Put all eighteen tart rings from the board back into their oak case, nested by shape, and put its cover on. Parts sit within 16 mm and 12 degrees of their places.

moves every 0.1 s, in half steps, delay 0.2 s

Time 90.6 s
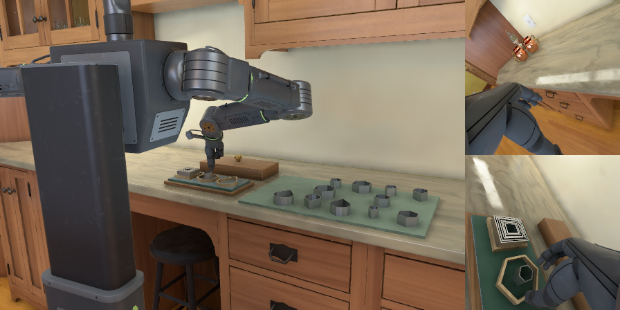C512 R480578574501600500497500600043t513512605i520567606m506567606r492533555l482533550e541518506 L336547586501600500532500405081t513510603i518411604m503410605r489410602l476412586e313500494

R646498466e556470404
R646500466e547468408
R646500466500502500500e540468409
R647498467500504500500
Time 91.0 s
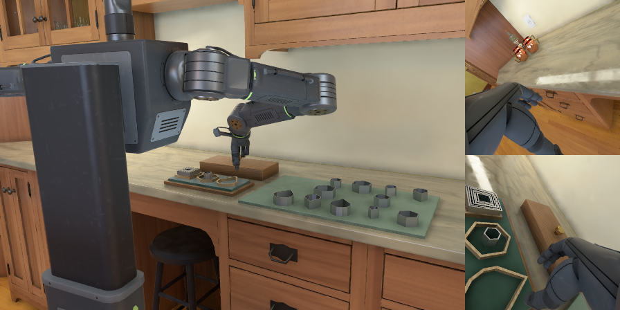C512 R500577569500600500498500600046t513510605i520568606m506569606r492533555l482533550e552513490 L337547585500600500532500405081t513510603i518411604m503410605r489410602l476412586e313500494

R646500466
R646498466
R646500466500502500500
R647500467
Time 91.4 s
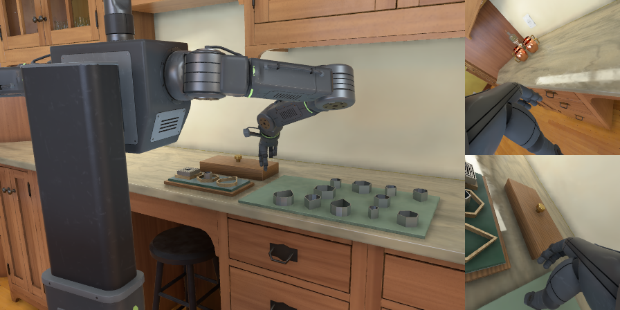C512 R526577563500600500499500600046t513510605i520568606m506569606r492533555l482533550e557508476 L336547585501600500532500405081t513510603i518411604m503410605r489410602l476412586e313500494

R646500469
R644504467501502499500e504492469
R643510466e502498474
R635516469501502499500e501506490
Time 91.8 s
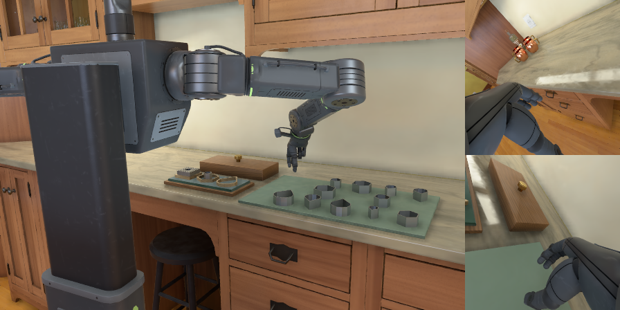C512 R547577559500600500500500600046t513510605i520568606m506569606r492533555l482533550e559506466 L337547585500600500532500405081t513510603i518411604m503410605r489410602l476412586e313500494

R621522473
R594520478
R567516483
R539510490
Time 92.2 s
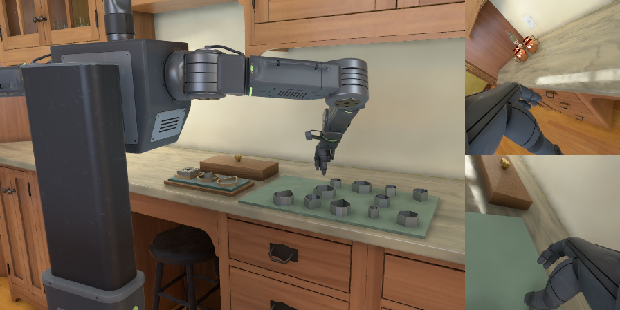C512 R569579554500600500501500600046t513510605i520568606m506569606r492533555l482533550e560507463 L337547585500600500532500405081t513510603i518411604m503410605r489410602l476412586e313500494

hold
hold
R500500497500502500500
hold
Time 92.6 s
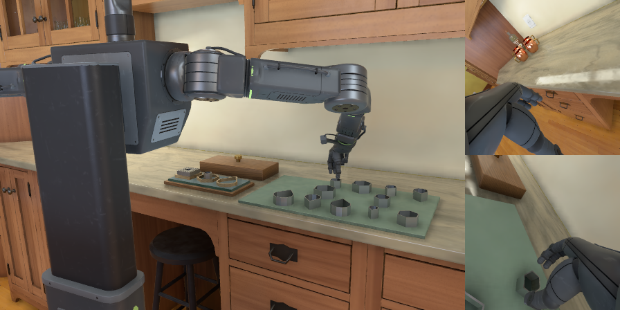C512 R581582551500600500501500600046t513510605i520568606m506569606r492533555l482533550e559509464 L337547585500600500532500405081t513510603i518411604m503410605r489410602l476412586e313500494

hold
hold
R501510499
R503522497
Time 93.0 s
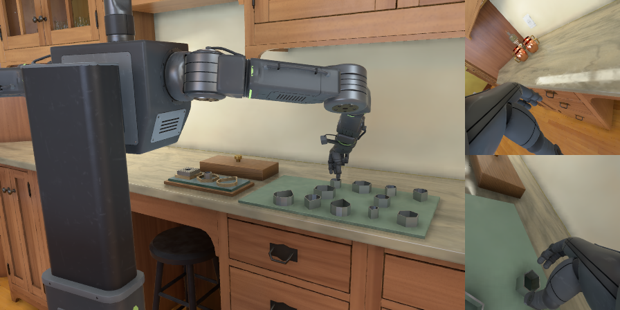C512 R581582551500600500501500600046t513510605i520568606m506569606r492533555l482533550e559509464 L337547585500600500532500405081t513510603i518411604m503410605r489410602l476412586e313500494

R503530497
R500530497t500504500i500497500m500497500
R500522497t500509500i500492500m500491500
R499514499t500512500i500488500m500488500
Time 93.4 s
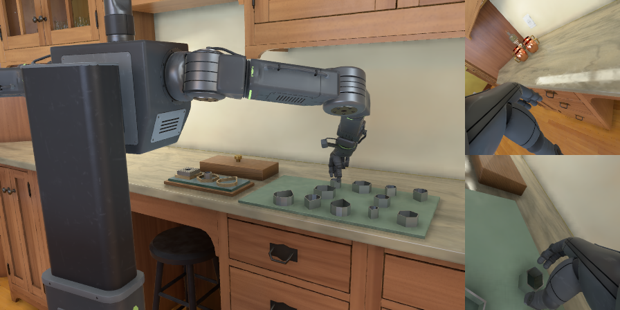C512 R581586551500600500502500600046t513510605i520568606m506569606r492533555l482533550e559511465 L337547585500600500532500405081t513510603i518411604m503410605r489410602l476412586e313500494

Rt500503500i500496500m500496500
Rt500508498i499496499m500496498
R500502497t501517496i499493498m499494497r500500498l501500498
Rt502525492i498489497m499489496
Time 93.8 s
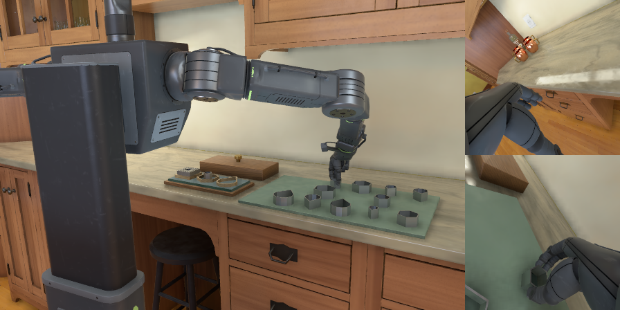C512 R581588551500600500501500600031t513517605i520560606m506560606r492533555l482533550e559512466 L337547585500600500532500405081t513510603i518411604m503410605r489410602l476412586e313500494

Ri499489497r500500497
Ri499487497m500488497l501500498
Rm500488496r500500498
Rr500500498l500500498
R499500499
Rr500500498l500500498
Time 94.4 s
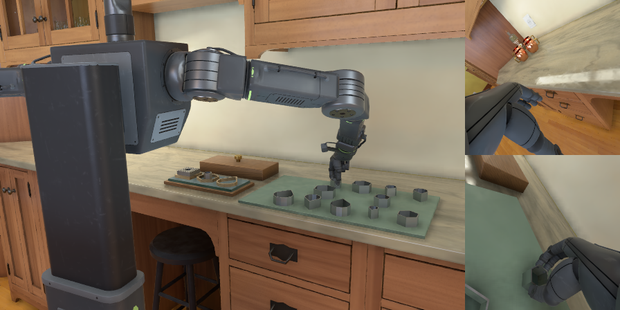C512 R581588551500600500502500600027t512520604i520559605m505559605r492533552l483533547e559512466 L337547585500600500532500405081t513510603i518411604m503410605r489410602l476412586e313500494

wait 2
R497478497i498488497r499501498l500501499
R493452499
R472424504
R444414511500502500500
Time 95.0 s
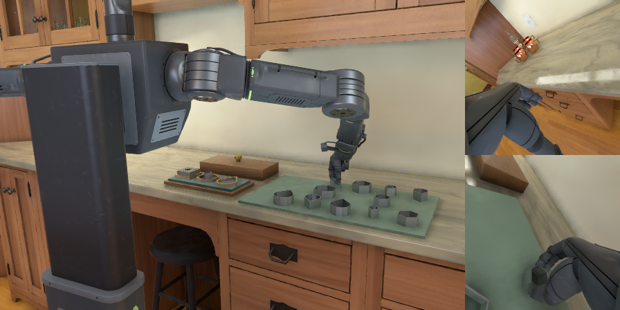C512 R581587551500600500502500600027t512520604i520559605m506559605r492534549l482533544e559512466 L337547585500600500532500405081t513510603i518411604m503410605r489410602l476412586e313500494

R409430516e505456483
R381456523r500501499l500501499e503464500
R365478528500502500500
R360492528
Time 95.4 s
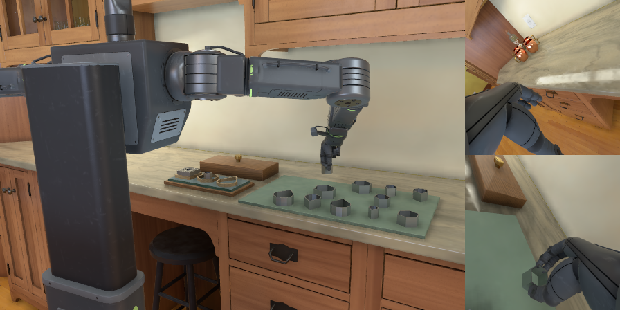C512 R571575553500600500503500600027t512520604i520559605m505559605r491534548l482534544e560506462 L337546585500600500532500405081t513510603i518411604m503410605r489410602l476412586e313500494

R357496528
R357498528501502501500
R357498528
R357498528501502501500
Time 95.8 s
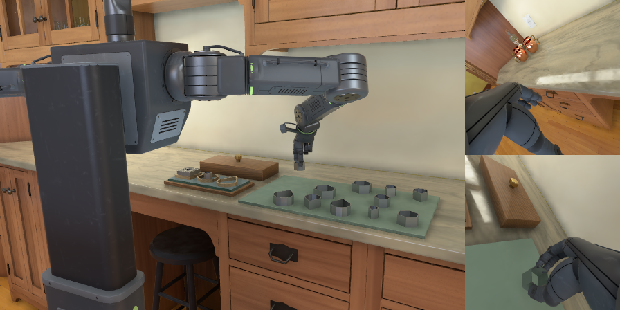C512 R549574558501600500503500600027t512520604i520559605m505559605r492535547l482535543e560503465 L337547586500600500532500405081t513510603i518411604m503410605r489410602l476412586e313500494

R357500528e482516576
R357498528501502501500
R358498527
R358498527501502501500
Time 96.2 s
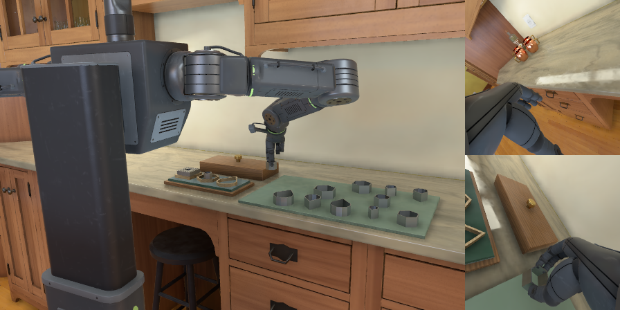C512 R526574563500600500504500600027t512520604i520559605m505559605r492535547l482535543e558506475 L337547585500600500532500405081t513510603i518411604m503410605r489410602l476412586e313500494

R358498527
R357498528501502501500e443526603
R358500527e438518603
R364500527500502500500
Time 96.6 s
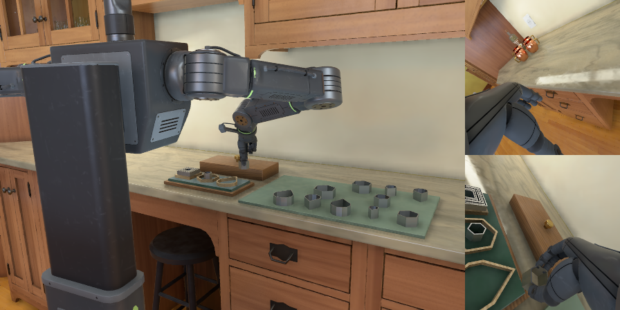C512 R503574569500600500505500600027t512520604i520559605m505559605r492535547l482535543e553510489 L336547586500600500532500405081t513510603i518411604m503410605r489410602l476412586e313500494

R381502523500502500500
R402506518
R430512511
R455518505
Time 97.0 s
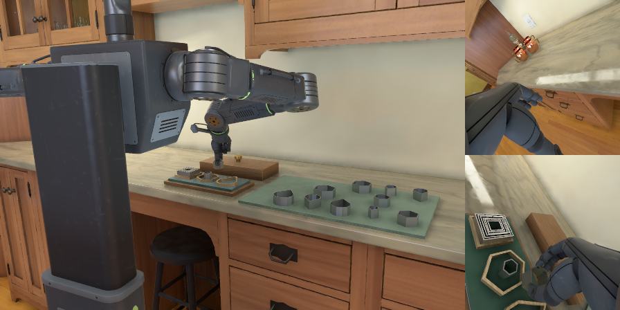C512 R484574573500600500506500600027t512520604i520559605m505559605r492535547l482535543e542513505 L336547586500600500532500405081t513510603i518411604m503410605r489410602l476412586e313500494

R476516502
R490510499
hold
hold
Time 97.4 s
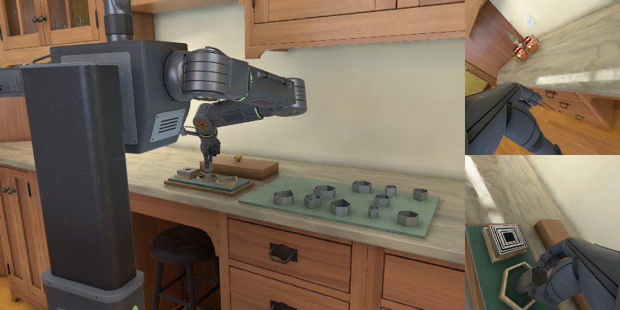C512 R474577575500600500507500600027t512520604i520559605m505559605r492535547l482535543e536517512 L336547586500600500532500405081t513510603i518411604m503410605r489410602l476412586e313500494

hold
hold
hold
R503498497
hold
R503496497
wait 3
